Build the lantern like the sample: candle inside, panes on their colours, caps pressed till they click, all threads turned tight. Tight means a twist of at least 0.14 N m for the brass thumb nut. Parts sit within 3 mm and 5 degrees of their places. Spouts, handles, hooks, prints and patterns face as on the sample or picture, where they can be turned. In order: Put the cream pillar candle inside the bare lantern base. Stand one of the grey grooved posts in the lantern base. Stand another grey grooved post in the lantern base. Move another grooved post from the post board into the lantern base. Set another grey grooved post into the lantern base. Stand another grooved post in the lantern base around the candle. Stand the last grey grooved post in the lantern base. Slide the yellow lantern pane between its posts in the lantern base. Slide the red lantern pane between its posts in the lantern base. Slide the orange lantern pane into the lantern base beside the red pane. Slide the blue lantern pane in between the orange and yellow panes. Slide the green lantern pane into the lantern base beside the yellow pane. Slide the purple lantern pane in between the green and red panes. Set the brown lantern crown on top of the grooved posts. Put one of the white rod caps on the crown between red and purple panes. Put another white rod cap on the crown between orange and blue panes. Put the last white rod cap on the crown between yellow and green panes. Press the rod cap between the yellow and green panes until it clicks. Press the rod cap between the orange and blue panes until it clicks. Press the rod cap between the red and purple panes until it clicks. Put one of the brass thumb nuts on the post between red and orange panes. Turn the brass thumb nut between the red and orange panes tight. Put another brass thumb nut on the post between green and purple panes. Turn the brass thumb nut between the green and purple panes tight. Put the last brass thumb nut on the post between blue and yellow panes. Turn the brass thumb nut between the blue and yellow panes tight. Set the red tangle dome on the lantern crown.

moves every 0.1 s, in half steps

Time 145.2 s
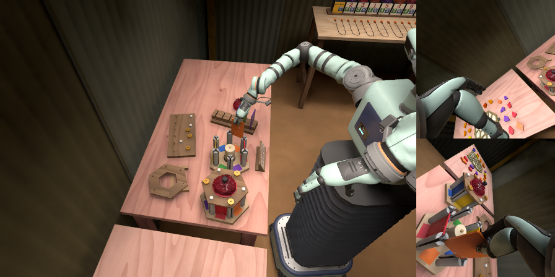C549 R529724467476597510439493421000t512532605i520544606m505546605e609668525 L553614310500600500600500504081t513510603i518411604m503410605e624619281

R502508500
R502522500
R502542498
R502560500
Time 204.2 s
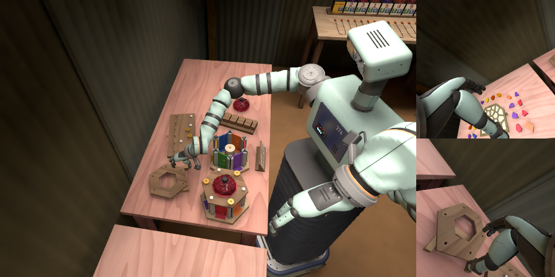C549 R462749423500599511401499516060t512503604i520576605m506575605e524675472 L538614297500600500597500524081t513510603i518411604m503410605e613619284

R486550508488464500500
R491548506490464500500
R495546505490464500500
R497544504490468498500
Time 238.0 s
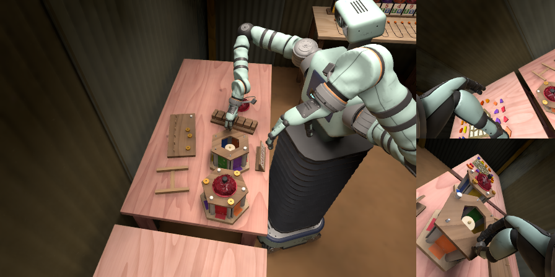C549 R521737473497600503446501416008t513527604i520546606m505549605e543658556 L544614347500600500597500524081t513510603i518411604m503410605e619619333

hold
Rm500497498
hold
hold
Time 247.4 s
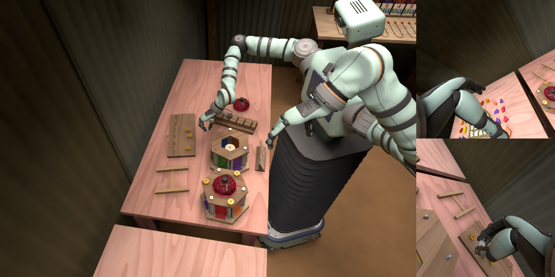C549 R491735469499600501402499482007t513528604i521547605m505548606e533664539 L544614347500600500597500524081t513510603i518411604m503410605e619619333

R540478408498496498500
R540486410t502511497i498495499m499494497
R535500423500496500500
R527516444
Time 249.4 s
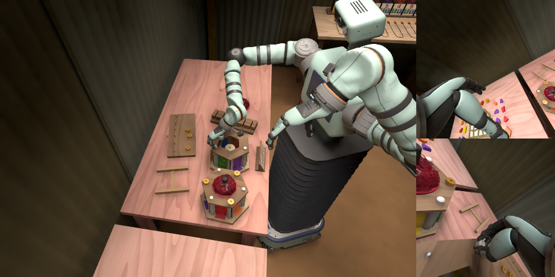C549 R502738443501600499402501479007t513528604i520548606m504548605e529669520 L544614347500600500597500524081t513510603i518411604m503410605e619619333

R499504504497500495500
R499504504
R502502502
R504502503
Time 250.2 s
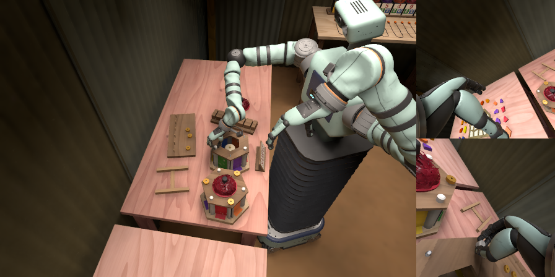C549 R502740443503600499402502479007t513528604i520548606m504548606e529671520 L544614347500600500597500524081t513510603i518411604m503410605e619619333

hold
R502500502
R502504502
R502506502
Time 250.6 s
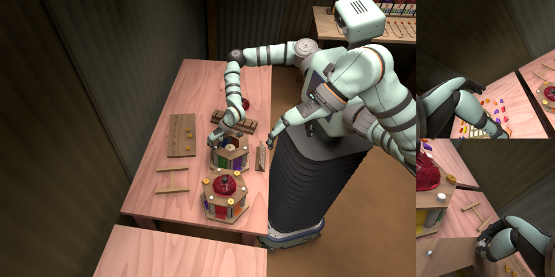C549 R502741443503600499402502479007t512528604i520548606m505548606e529671520 L544614347500600500597500524081t513510603i518411604m503410605e619619333

R502506502t501508498i499496498m500496498
Rt500503499i500498499m500499499
Rt500499500i500501500m500501500
Rt500499500i500502500m500501500
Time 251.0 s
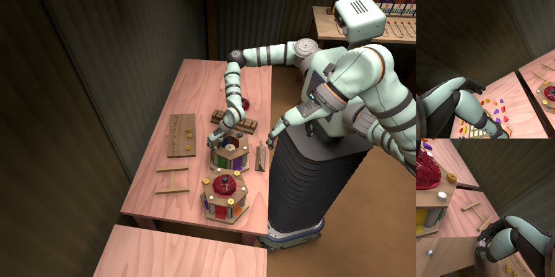C549 R502741443502600499402502479010t512527604i520549606m505549606e529672520 L544614347500600500597500524081t513510603i518411604m503410605e619619333

Rt500498500i500502500m500502500
Rt500498500i500503500m500503500
R502498502498498500500t500494500i500507500m500507500
Rt500493500i499509500m500508500
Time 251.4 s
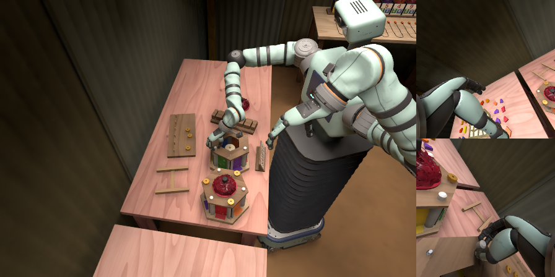C549 R502742443503600498402502478016t512524604i520552606m505552606e529672520 L544614347500600500597500524081t513510603i518411604m503410605e619619333

R502494502500500500500t501496500i500507500
R502484502m501503500
R504470503
R504462503e497474504
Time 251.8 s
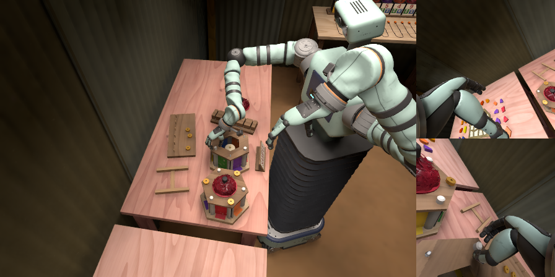C549 R502738444503600498402502478026t513520604i520559606m505558606e529670521 L544614347500600500597500524081t513510603i518411604m503410605e619619333

R502462502e498474502
R502470502e498480500
R502480502
R502488502
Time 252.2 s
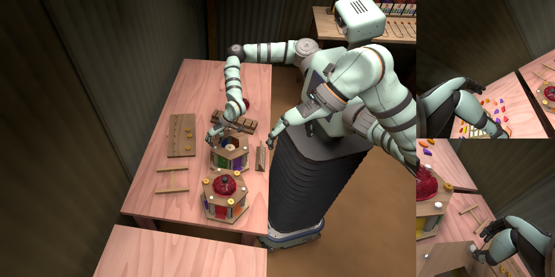C549 R502732443503600498402502478026t513520604i520559606m505558606e529666521 L544614347500600500597500524081t513510603i518411604m503410605e619619333

Ri500499500
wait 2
Rt504501500i500504500m500501500
Rt524513498i501515500m500510502
Rt540530487i502539493m500529503
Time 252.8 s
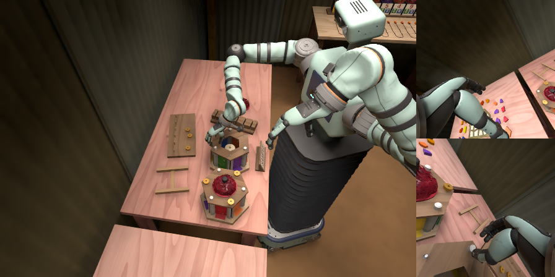C549 R502732444503600498402502478027t519522605i520563606m506561606e529665521 L544614347500600500597500524081t513510603i518411604m503410605e619619333

Rt539545473i502552481m499554492
Rt518551463i501543479m498554483
Rt495543467i500522485m498540479
Rt488527479i500509492m499519485
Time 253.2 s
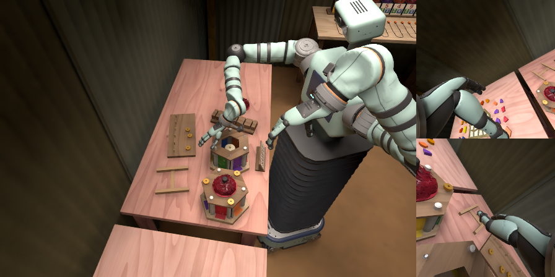C549 R502732443503600498402502478030t557575571i522615587m504620594e529665521 L544614347500600500597500524081t513510603i518411604m503410605e619619333

Rt491512490i499500500m500507494
Rt497497503i494481514m499484510
Rt495482511i491454523m499444516
Rt488469512i494433517m501417490
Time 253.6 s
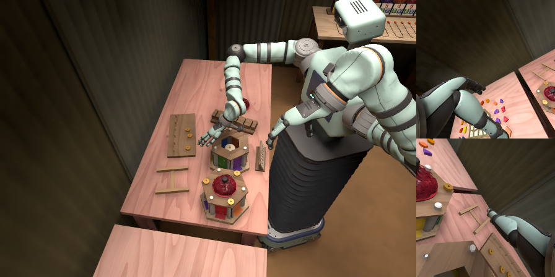C549 R502732443503600498402502478009t547581568i517599599m503606601e529665521 L544614347500600500597500524081t513510603i518411604m503410605e619619333

Rt477461503i498441506m502432466
Rt475466495i500464498m504464459
Rt483478497m503491476
Rt491489498i500499500m500497491
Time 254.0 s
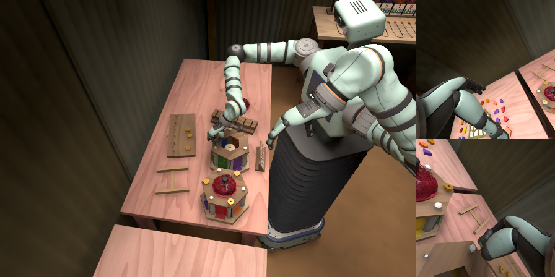C549 R502732443503600498402502478000t525545570i514544606m505538567e529665521 L544614347500600500597500524081t513510603i518411604m503410605e619619333

Rt497497499i501497499
R501502504500500502500t499499499i501497499
R501508506501500504500t498499498i500497499
R501514506503500505500
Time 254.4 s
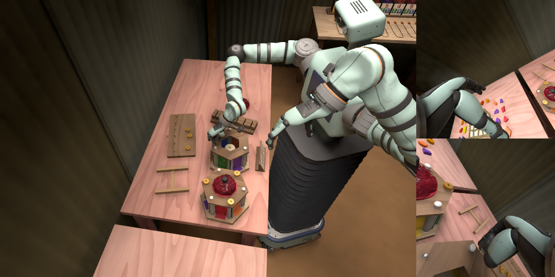C549 R502733444502600498402501478000t520538569i515541605m505536562e529666521 L544614347500600500597500524081t513510603i518411604m503410605e619619333

R501518506
R501518504
R502516502
R502512502
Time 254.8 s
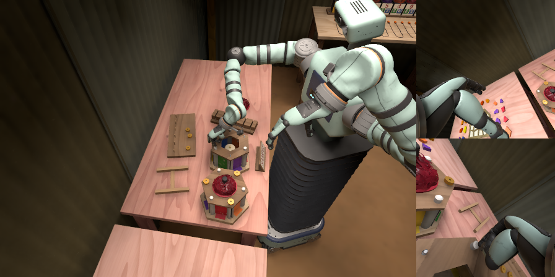C549 R501737444500600500402500478000t518538568i514540605m505536562e529669521 L544614347500600500597500524081t513510603i518411604m503410605e619619333

R502510502
R504514503
R504518503i500501500
R504520503
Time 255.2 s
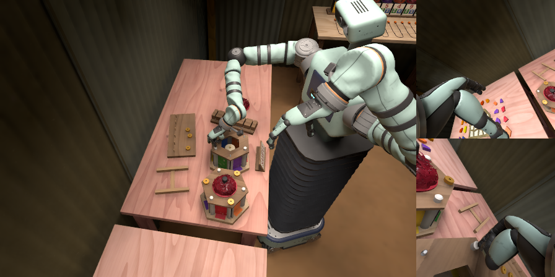C549 R501738444499600499402499478000t518537568i515538604m505536562e529670521 L545614347499600500597501524081t513510603i518411604m503410605e619619333

Ri500501500
R506518503502500498500
Ri499503501
hold
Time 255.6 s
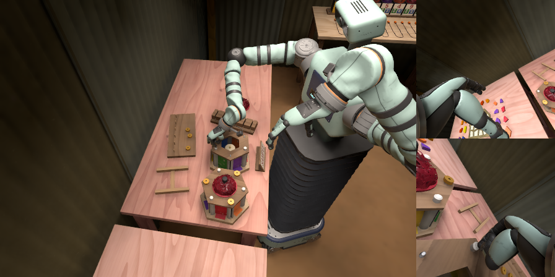C549 R501738444499600499402499478000t518537568i515537603m505536562e529670520 L544614347500600500597500524081t513510603i518411604m503410605e619619333

Ri499504502
R507520505i499505502
R507522505i499504502
R507524505
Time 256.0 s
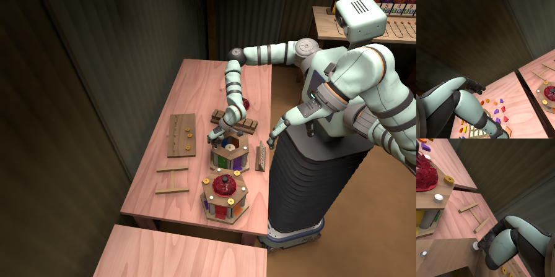C549 R501738444499600499402499478000t518537568i515537603m505536562e529670520 L545614347499600500597501524081t513510603i518411604m503410605e619619333

R505526505
Ri499506502
Ri499508502
hold
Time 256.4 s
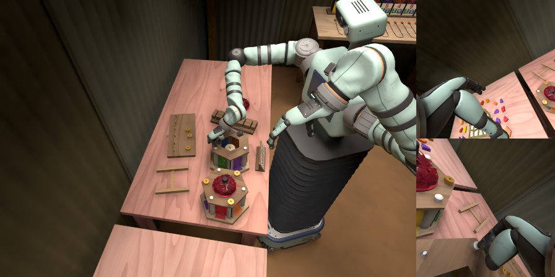C549 R501739444499600499402499478000t518537567i515537603m505536562e529670520 L545614347499600500597501524081t513510603i518411604m503410605e619619333

Ri499507502
R505522505i499507502
R505510505i499508502
R505498505
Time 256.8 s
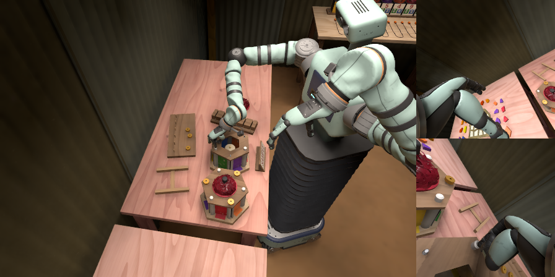C549 R501738444499600499402499478000t518537567i515539604m505536562e529670521 L545614347499600500597500524081t513510603i518411604m503410605e619619333

R505480507i499508502
R509468516i498508502
R524474535i499502501
R538488556i500499500e508482544
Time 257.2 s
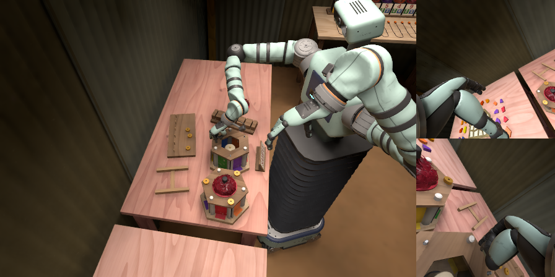C549 R505734449500600500402500478000t518537567i514543606m505536562e530667525 L544614346500600500597500524081t513510603i518411604m503410605e619619333

R547496574i500497499
R551498583
R553502585
R550502579
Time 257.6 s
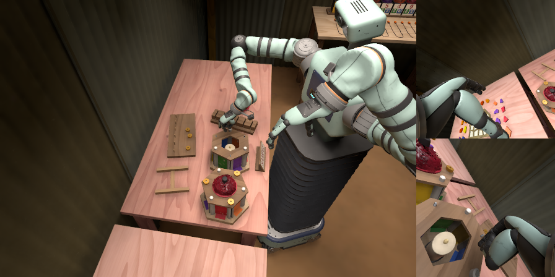C549 R514734465500600500402499478000t518537567i514540605m505536562e534664540 L544614347500600500597500524081t513510603i518411604m503410605e619619333

R539504562
R528508544
R516514521
R505518505
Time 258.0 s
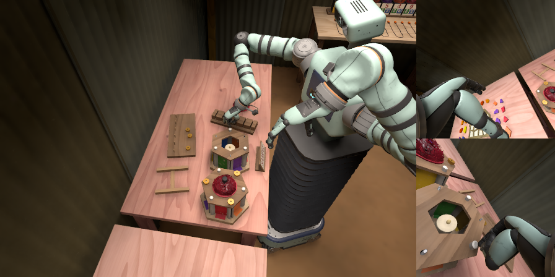C549 R521737474500600500402500478000t518537567i514540605m505536562e539665549 L544614347500600500597500524081t513510603i518411604m503410605e619619333

R502516500
R502512500
R502516502i500499500
R504520503
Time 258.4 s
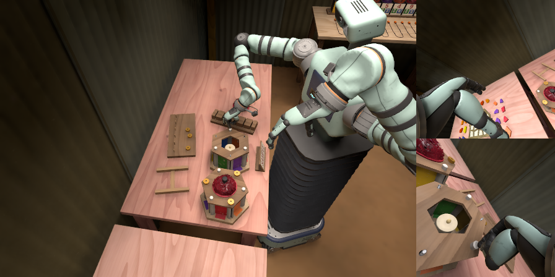C549 R520738474499600500402499478000t518537567i515537604m505536562e539666549 L545614347500600500597500524081t513510603i518411604m503410605e619619333

R506524503i500502501
R506526503
hold
hold
R506512501i499504501
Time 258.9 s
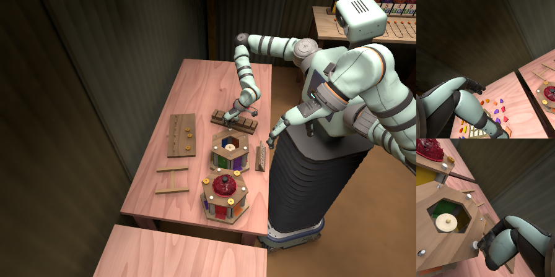C549 R520739474499600499402498478000t518537567i515536603m505536562e539667549 L545614347500600500597500524081t513510603i518411604m503410605e619619333

R508498501e497492495
R506482499i499504501
R505470493
R511474486500492500500i500501500
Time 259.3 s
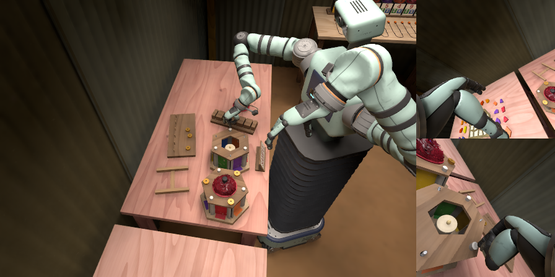C549 R521736474500600500402500478000t518537567i515539604m505536562e538664548 L544614347500600500597500524081t513510603i518411604m503410605e619619333

R517486477500482500500
R521494463500472500500
R526498450500466500500i500501500
R529500444500464500500i500501500
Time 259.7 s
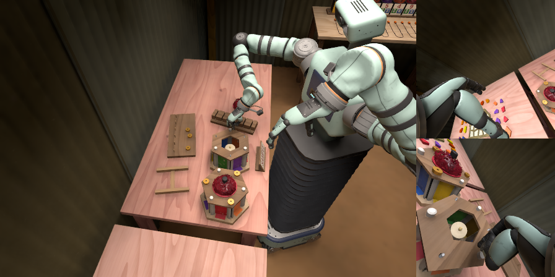C549 R525734466500600500408500460000t518537567i515538604m505536562e536664545 L544614347500600500597500524081t513510603i518411604m503410605e619619333

R529498442498462500500e484502464
R531498443498462500500i500501500
R533498445500464500500
R531498445500464500500i500501500
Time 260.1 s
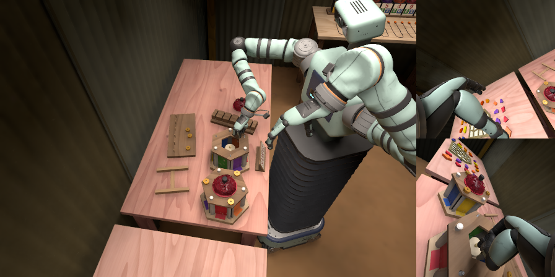C549 R531735453500600501423500436000t518537567i515537604m505536562e533665536 L544614347500600500597500524081t513510603i518411604m503410605e619619333

R528498450498466500500
R521498463498474500500i499500500
R514500478498482500500
R508510489498490500500i500501501
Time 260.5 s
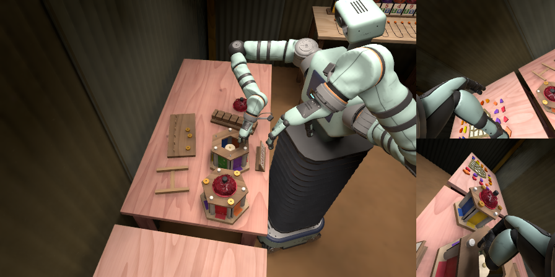C549 R535735444500600500438500422000t518537567i515538604m505536562e531666530 L544614347500600500597500524081t513510603i518411604m503410605e619619333

R505520495i500502501
R504518499i500502501
R502514502
R501512504
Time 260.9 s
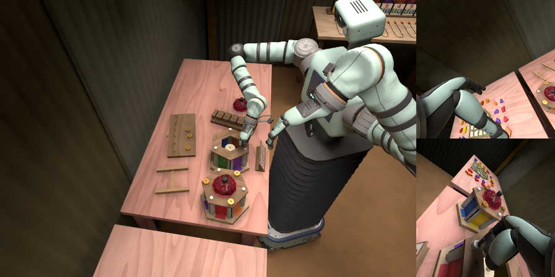C549 R536738443500600499439499421000t518537567i515538604m505536562e531669529 L544614347500600500597500524081t513510603i518411604m503410605e619619333

R503518505i499503501
R503522505e500508492
R501524506e501512496
R501526506
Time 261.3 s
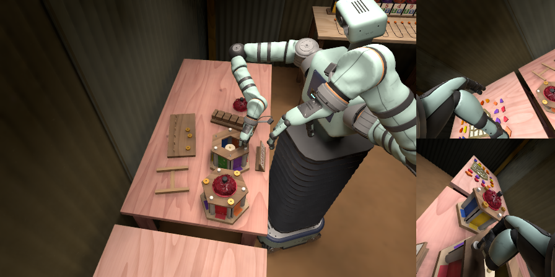C549 R536739442499600499439499420000t518537567i515535603m505536562e531669529 L545614346499600500597501524081t513510603i518411604m503410605e619619333

hold
R504524509i498509503
Ri498511504
R502522509i498512504
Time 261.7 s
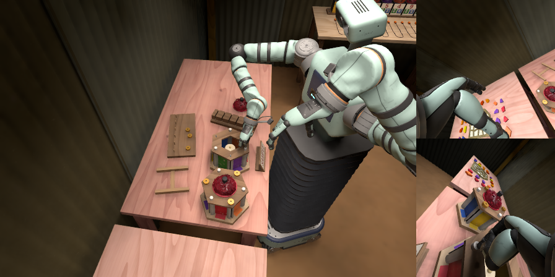C549 R536739442500600499439499421000t518537567i515534602m505536562e531669529 L545614346500600500597500524081t513510603i518411604m503410605e619619333

R502516509i498512504
R502506509i498511504
R501488506i498511503
R499470506i498511503
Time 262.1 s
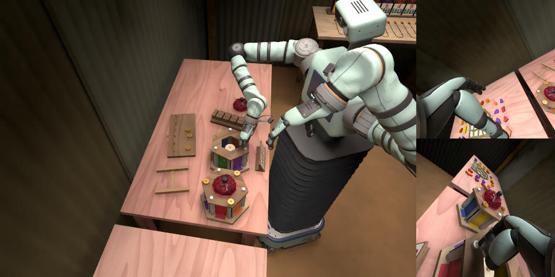C549 R536737443500600499439500421000t518537567i514544606m505536562e531668529 L544614347500600500597500524081t513510603i518411604m503410605e619619333

R501466504i499503501
R504472503i501496499
Ri501493498
hold
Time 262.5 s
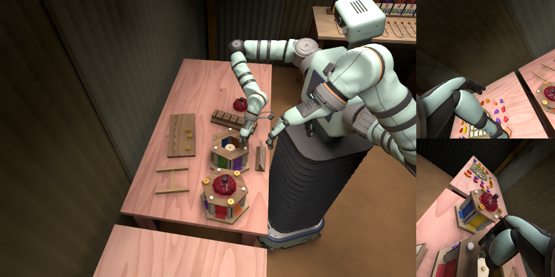C549 R536733443500600500439500421000t518537567i514542605m505536562e531664530 L544614347500600500597500524081t513510603i518411604m503410605e619619333

hold
hold
Ri500499500
hold
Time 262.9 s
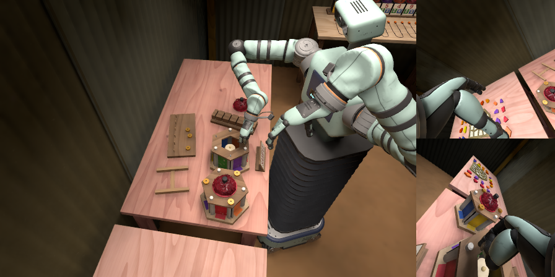C549 R536733443500600500439500421000t518537567i514540605m505536562e531664530 L544614347500600500597500524081t513510603i518411604m503410605e619619333

Rt500500502i500502501
Rt499498515i499514503m500501510
Rt497484532i501528504m499510528
Rt496464534i502540500m499535539
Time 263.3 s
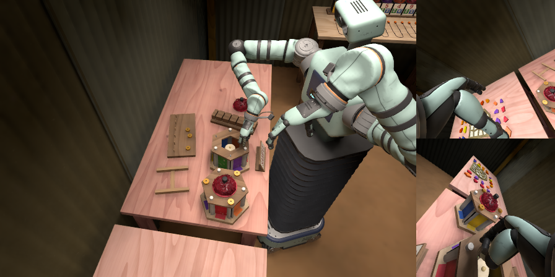C549 R536733443500600500439500421005t516531590i514558608m504539581e531664530 L544614347500600500597500524081t513510603i518411604m503410605e619619333

Rt496456521i505534498m500547532
Rt498467507i505525496m501543516
Rt499482500m501525503
Rt500492499m501511500
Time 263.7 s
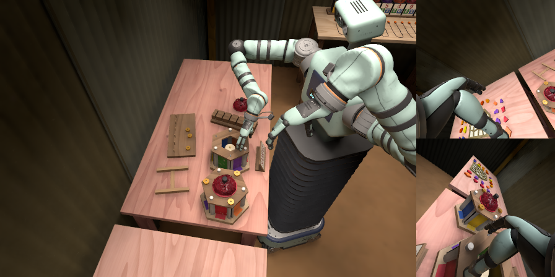C549 R536733443500600500439500421080t513493604i519586605m505585606e531664530 L544614347500600500597500524081t513510603i518411604m503410605e619619333

hold
hold
R497484504t500504501i501496501m500497500
R489472506t500510501i501490500m500491499
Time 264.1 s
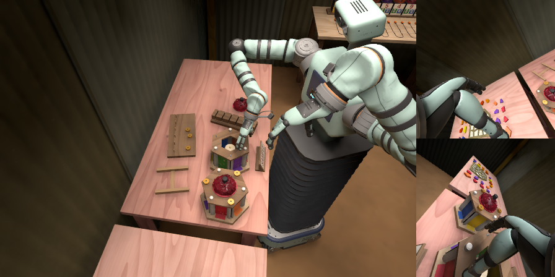C549 R535731443500600500439500421081t513492604i520585606m505588606e531663530 L544614347500600500597500524081t513510603i518411604m503410605e619619333

R460468517t499511501i500489500m500489499
R431472530t499512500i500492499m500489500
R412484536t500511500i500492499m500488500
R403500541500502500500t500511500i500488500m500488500e511476529
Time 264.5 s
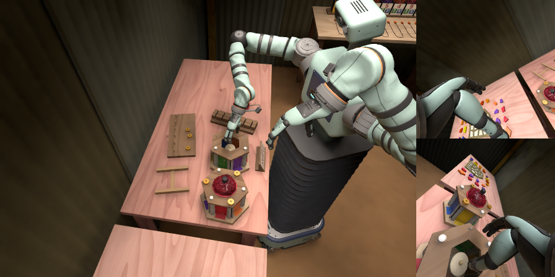C549 R519727449500600500439500421054t513506605i520572605m505573605e533657537 L544614347500600500597500524081t513510603i518411604m503410605e619619333

R398508542t500502500i500497500m500495500
R398512542t500505500i500498500
R399518540t500501500i500498500m500498500
R401522540t500504500i500495500m500495500
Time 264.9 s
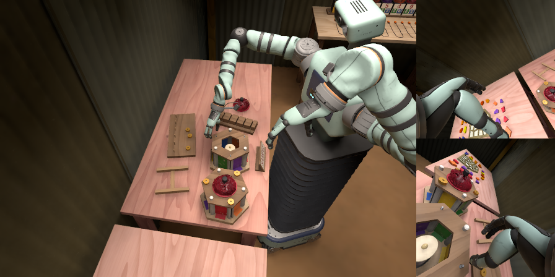C549 R497731458501600500438500421045t513511605i520567605m505568605e534654539 L544614347500600500597500524081t513510603i518411604m503410605e619619333

R403528539t500504500
R405536537i500499500m500498500
R412548536502502502500t500501500i500499500m500499500
R416558533t500502500i500498500m500498500
